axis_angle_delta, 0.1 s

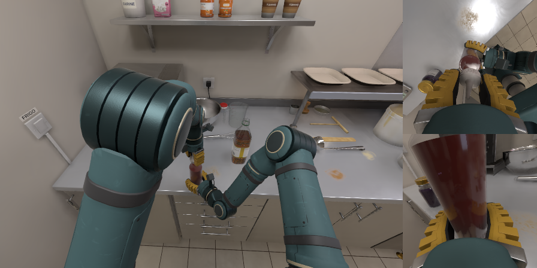R 534 51 63, 75 64 -17, 65 -76 0, 51. L 525 49 220, 0 -1 -100, -79 -61 1, 34. Camera 94 4 714, 76 3 -65, 4 -100 0

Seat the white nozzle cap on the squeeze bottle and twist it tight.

right position: 0.0 0.0 0.0; rotation: -0.41 -0.87 0.28 0.3; gripper: 4.1
left position: 0.0 0.0 -0.1; rotation: 0.49 0.82 -0.29 0.1; gripper: 2.4
